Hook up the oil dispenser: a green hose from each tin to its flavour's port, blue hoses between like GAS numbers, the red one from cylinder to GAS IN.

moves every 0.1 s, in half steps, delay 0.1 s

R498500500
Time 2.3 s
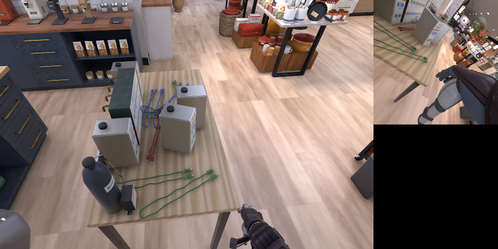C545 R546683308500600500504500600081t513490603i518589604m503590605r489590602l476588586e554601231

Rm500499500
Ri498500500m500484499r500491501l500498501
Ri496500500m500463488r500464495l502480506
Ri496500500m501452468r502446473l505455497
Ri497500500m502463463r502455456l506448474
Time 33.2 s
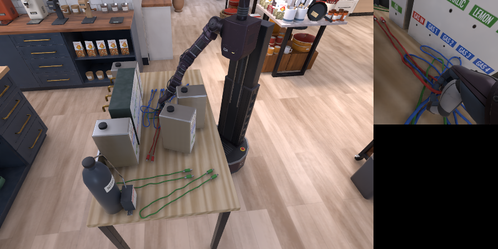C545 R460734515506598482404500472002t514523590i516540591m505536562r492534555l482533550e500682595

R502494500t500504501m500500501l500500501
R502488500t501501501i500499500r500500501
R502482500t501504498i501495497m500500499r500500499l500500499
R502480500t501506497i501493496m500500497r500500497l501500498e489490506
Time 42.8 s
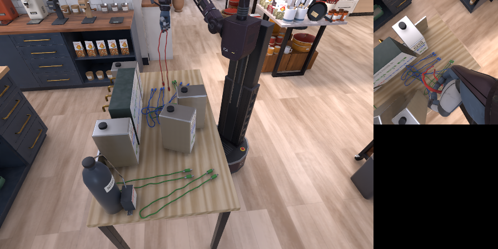C545 R465620562513560421477579556000t514527591i516541591m506538553r491536547l482535542e507573636

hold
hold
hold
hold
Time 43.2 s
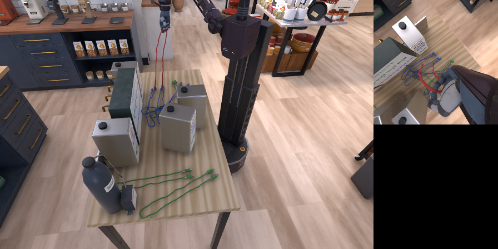C545 R465620562513560421477579556000t514527591i516541591m506538553r491536547l482535542e507573636

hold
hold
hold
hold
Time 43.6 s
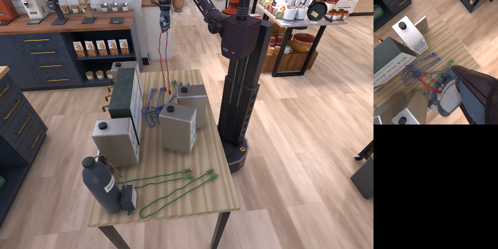C545 R465620562513560421477579556000t514527591i516541591m506538553r491536547l482535542e507573636

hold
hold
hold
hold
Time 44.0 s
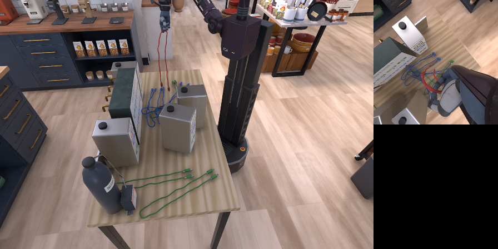C545 R465620562513560421477579556000t514527591i516541591m506538553r491536547l482535542e507573636

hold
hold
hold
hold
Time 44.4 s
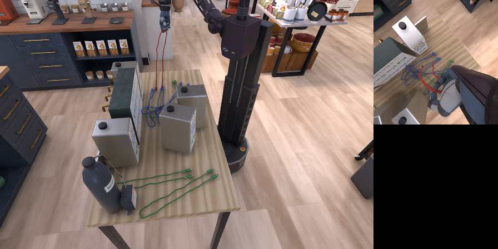C545 R465620562513560421477579556000t514527591i516541591m506538553r491536547l482535542e507573636

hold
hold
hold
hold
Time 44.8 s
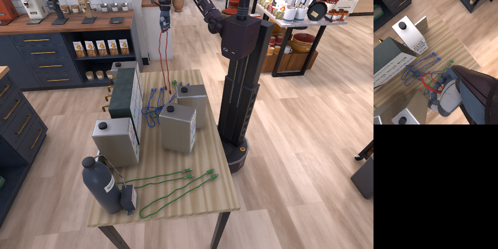C545 R465620562513560421477579556000t514527591i516541591m506538553r491536547l482535542e507573636

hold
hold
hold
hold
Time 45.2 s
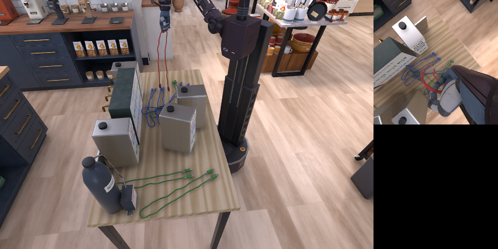C545 R465620562513560421477579556000t514527591i516541591m506538553r491536547l482535542e507573636

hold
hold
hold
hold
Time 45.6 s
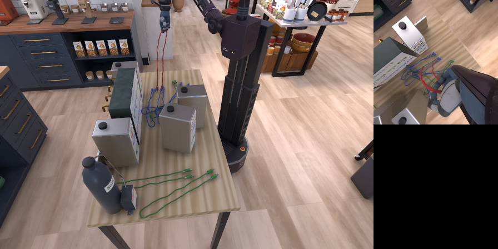C545 R465620562513560421477579556000t514527591i516541591m506538553r491536547l482535542e507573636

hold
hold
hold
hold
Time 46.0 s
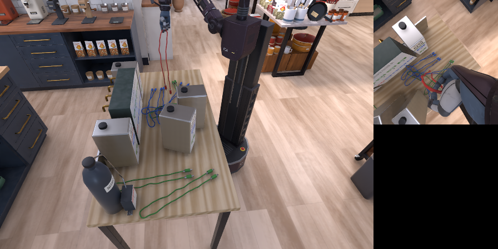C545 R465620562513560421477579556000t514527591i516541591m506538553r491536547l482535542e507573636

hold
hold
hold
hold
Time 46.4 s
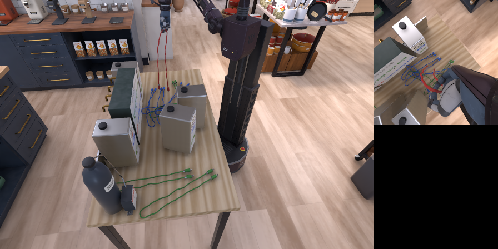C545 R465620562513560421477579556000t514527591i516541591m506538553r491536547l482535542e507573636

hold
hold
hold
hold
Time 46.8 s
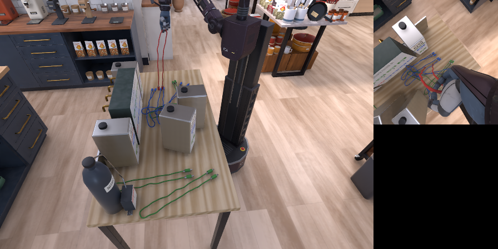C545 R465620562513560421477579556000t514527591i516541591m506538553r491536547l482535542e507573636

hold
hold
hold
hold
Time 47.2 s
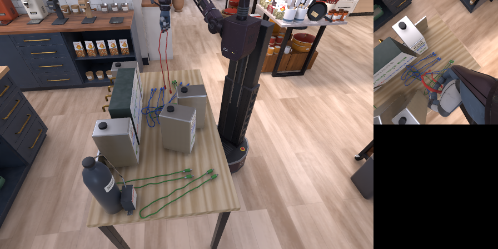C545 R465620562513560421477579556000t514527591i516541591m506538553r491536547l482535542e507573636

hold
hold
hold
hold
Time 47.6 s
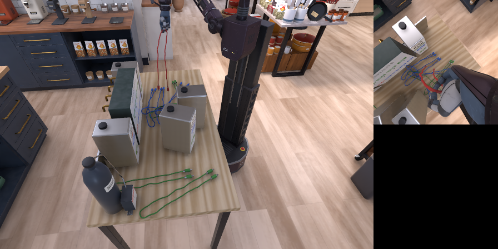C545 R465620562513560421477579556000t514527591i516541591m506538553r491536547l482535542e507573636

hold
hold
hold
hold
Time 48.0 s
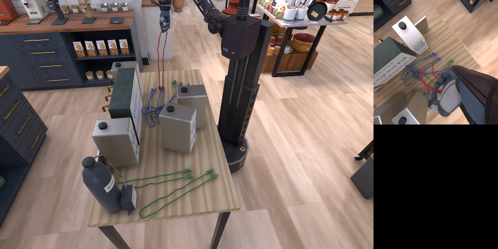C545 R465620562513560421477579556000t514527591i516541591m506538553r491536547l482535542e507573636

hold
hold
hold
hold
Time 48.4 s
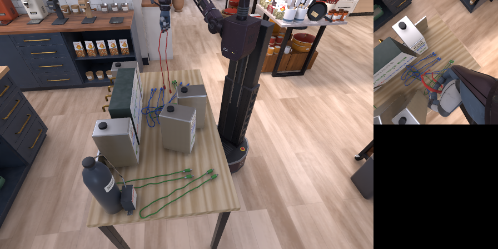C545 R465620562513560421477579556000t514527591i516541591m506538553r491536547l482535542e507573636

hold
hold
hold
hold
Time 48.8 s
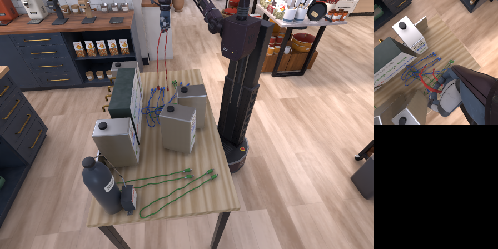C545 R465620562513560421477579556000t514527591i516541591m506538553r491536547l482535542e507573636

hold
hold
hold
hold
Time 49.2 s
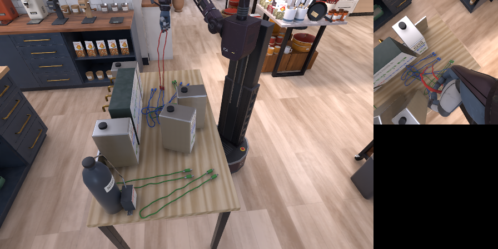C545 R465620562513560421477579556000t514527591i516541591m506538553r491536547l482535542e507573636

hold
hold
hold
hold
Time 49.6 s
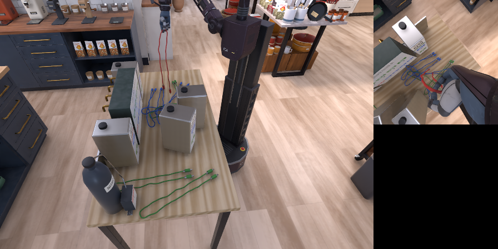C545 R465620562513560421477579556000t514527591i516541591m506538553r491536547l482535542e507573636

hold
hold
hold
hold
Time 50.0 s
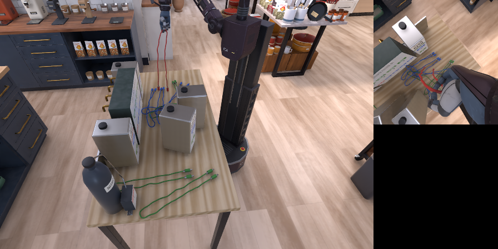C545 R465620562513560421477579556000t514527591i516541591m506538553r491536547l482535542e507573636

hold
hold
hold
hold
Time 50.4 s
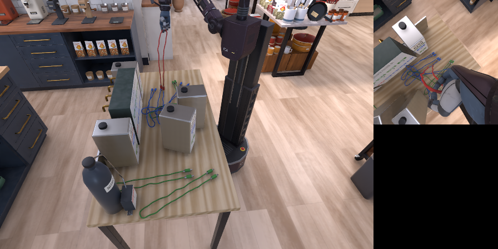C545 R465620562513560421477579556000t514527591i516541591m506538553r491536547l482535542e507573636

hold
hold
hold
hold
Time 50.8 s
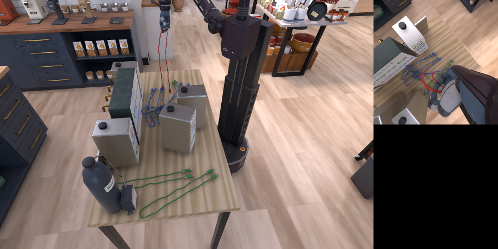C545 R465620562513560421477579556000t514527591i516541591m506538553r491536547l482535542e507573636

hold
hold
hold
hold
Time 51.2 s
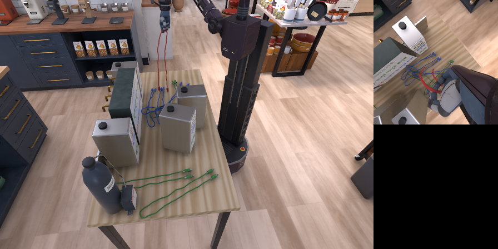C545 R465620562513560421477579556000t514527591i516541591m506538553r491536547l482535542e507573636

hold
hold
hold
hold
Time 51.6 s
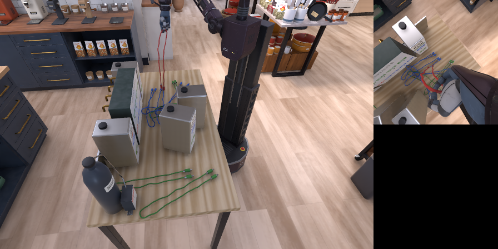C545 R465620562513560421477579556000t514527591i516541591m506538553r491536547l482535542e507573636

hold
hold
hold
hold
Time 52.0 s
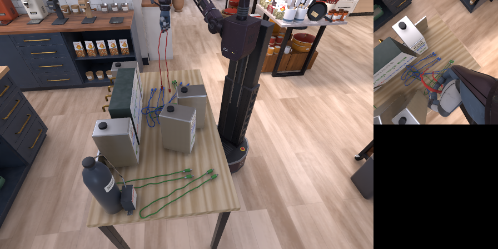C545 R465620562513560421477579556000t514527591i516541591m506538553r491536547l482535542e507573636

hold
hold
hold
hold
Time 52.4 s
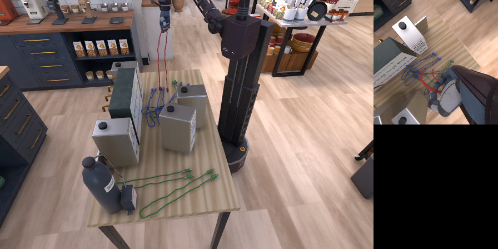C545 R465620562513560421477579556000t514527591i516541591m506538553r491536547l482535542e507573636

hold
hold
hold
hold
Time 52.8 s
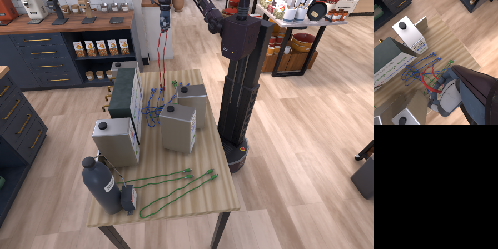C545 R465620562513560421477579556000t514527591i516541591m506538553r491536547l482535542e507573636

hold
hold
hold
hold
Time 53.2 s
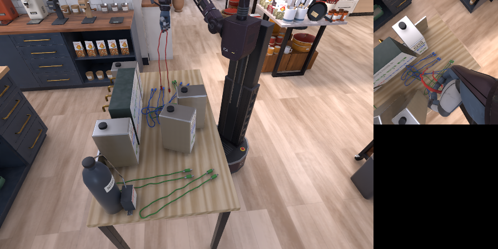C545 R465620562513560421477579556000t514527591i516541591m506538553r491536547l482535542e507573636

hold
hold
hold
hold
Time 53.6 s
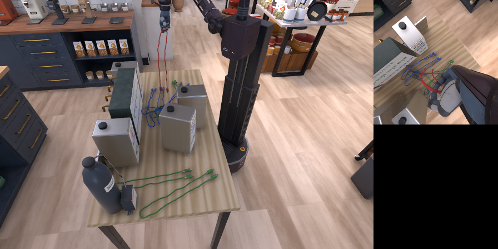C545 R465620562513560421477579556000t514527591i516541591m506538553r491536547l482535542e507573636

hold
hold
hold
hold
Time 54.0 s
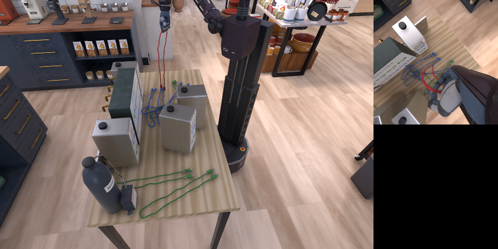C545 R465620562513560421477579556000t514527591i516541591m506538553r491536547l482535542e507573636

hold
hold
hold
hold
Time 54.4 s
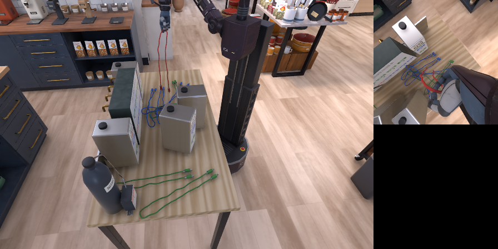C545 R465620562513560421477579556000t514527591i516541591m506538553r491536547l482535542e507573636

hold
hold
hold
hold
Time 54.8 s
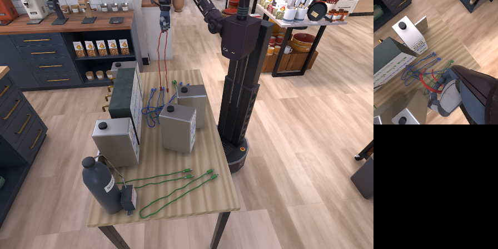C545 R465620562513560421477579556000t514527591i516541591m506538553r491536547l482535542e507573636

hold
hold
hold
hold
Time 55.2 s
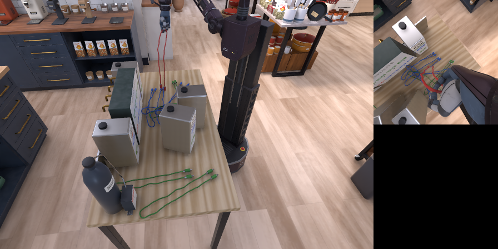C545 R465620562513560421477579556000t514527591i516541591m506538553r491536547l482535542e507573636

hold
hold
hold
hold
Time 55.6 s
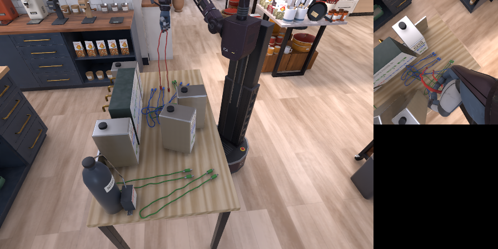C545 R465620562513560421477579556000t514527591i516541591m506538553r491536547l482535542e507573636

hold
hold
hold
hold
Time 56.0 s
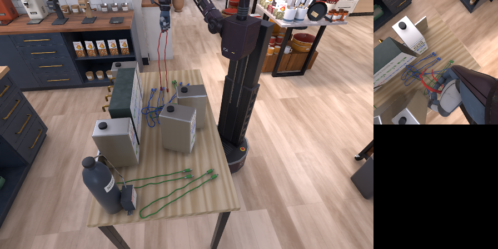C545 R465620562513560421477579556000t514527591i516541591m506538553r491536547l482535542e507573636

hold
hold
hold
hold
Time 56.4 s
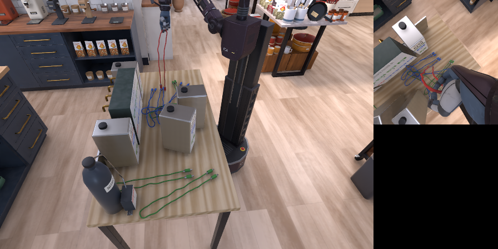C545 R465620562513560421477579556000t514527591i516541591m506538553r491536547l482535542e507573636

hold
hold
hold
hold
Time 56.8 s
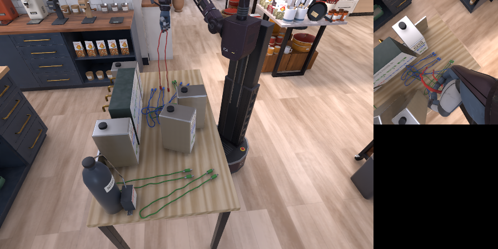C545 R465620562513560421477579556000t514527591i516541591m506538553r491536547l482535542e507573636

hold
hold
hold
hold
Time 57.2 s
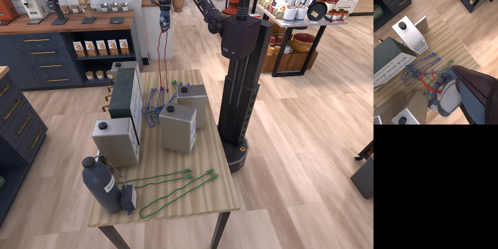C545 R465620562513560421477579556000t514527591i516541591m506538553r491536547l482535542e507573636

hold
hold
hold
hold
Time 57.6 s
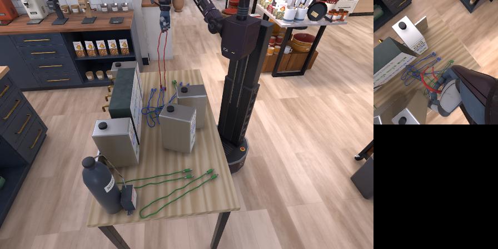C545 R465620562513560421477579556000t514527591i516541591m506538553r491536547l482535542e507573636

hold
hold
R502504500
R504510501500500502500
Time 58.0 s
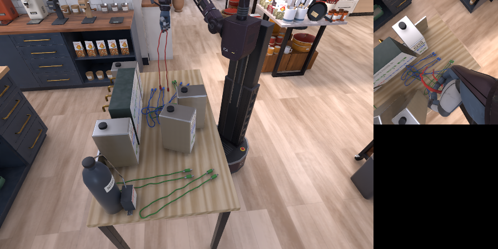C545 R465620562513560421477579556000t514527591i516541591m506538553r491536547l482535542e507573636

R507518507
R512526510501498504500
R513532514501498506500
R513538516499498506500
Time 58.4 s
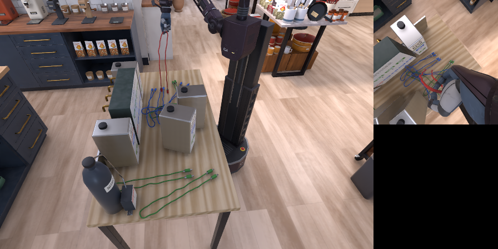C545 R466624563512560421475579556000t514527591i516541591m506538553r491536547l482535542e508575639

R516540517499498506500
R516542517499496506500
R514540520502496508500
R511540524502498508500
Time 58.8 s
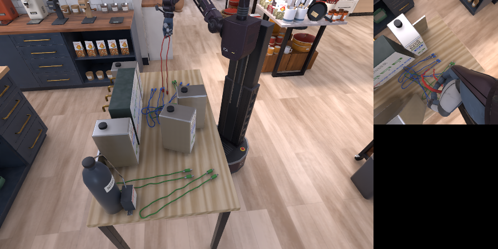C545 R469632567511560421471578555000t514527591i516541592m506538553r491536547l482535542e509579644

R507540535503498506500
R503540548505498505500
R498542564509498504500
R495542572511500504500
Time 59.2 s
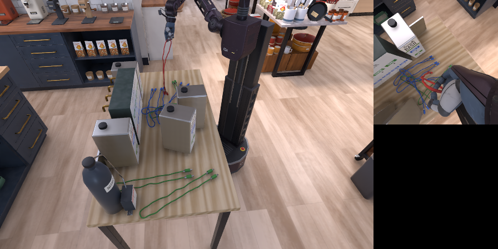C545 R470640574510562422466576556000t514527591i516541592m506538553r491536547l482535542e513582649

R494544576515500503500
R494546574517498503500
R492550573519498503500
R491554571519498504500
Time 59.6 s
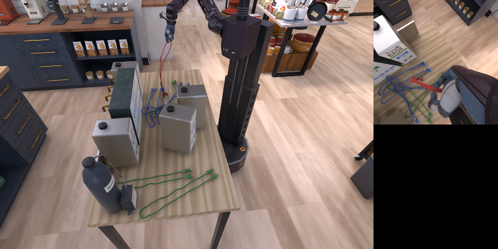C545 R469649590509568428464570562000t514527591i516541592m506538553r491536547l482535542e519582653

R493558569519498504500
R492560567519496504500
R492560565519496503500
R494562562519496503500
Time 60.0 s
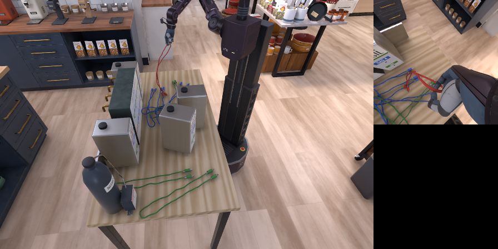C545 R467661605508577437461561569000t514527591i516541592m506538553r491536547l482535542e521583653

R494566562519498504500
R491566559517498505500
R489566559517496503500
R487566560515496503500
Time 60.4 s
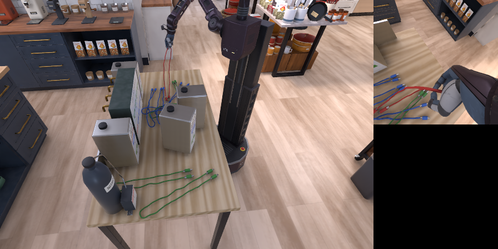C545 R465675619508584447458552575000t514527591i516541592m506538553r491536547l482535542e517585653

R485568558513498504500
R480570555511500504500
R478568553509498504500
R473570552509498504500
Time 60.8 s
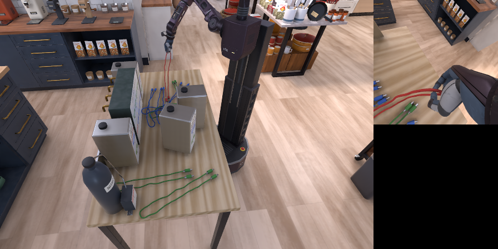C545 R462689631508588454455544578000t514527591i516541592m506538553r491536547l482535542e511591653

R471570548509498506500
R468570545511500506500
R463570542511500506500
R461572540511498506500
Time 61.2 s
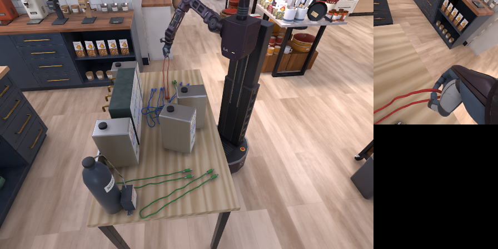C545 R456704642506591460453538579000t514527591i516541592m506538553r491536547l482535542e505601653

R459574538511498506500
R458574535511498506500
R457572533511498506500
R457572529511498506500
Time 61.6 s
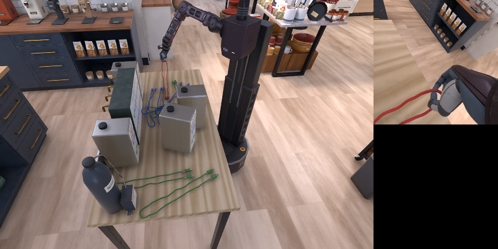C545 R448719651503594466450531581000t514527591i516541592m506538553r491536547l482535542e498616651

R458566526509500504500
R463556521507500505500
R474538513507500505500
R483524507
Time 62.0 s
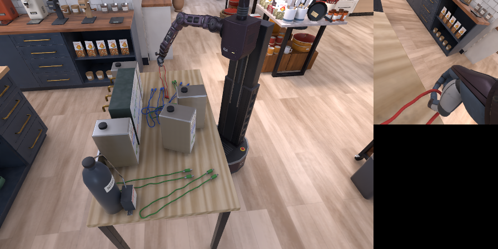C545 R439733657502596472448525582000t514527591i516541592m506538553r491536547l482535542e493632646

R491512504
hold
hold
hold
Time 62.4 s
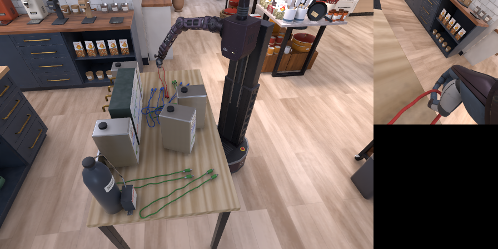C545 R437737658501596474448523582000t514527591i516541592m506538553r491536547l482535542e492637644

R503498495
hold
hold
Rt501506498
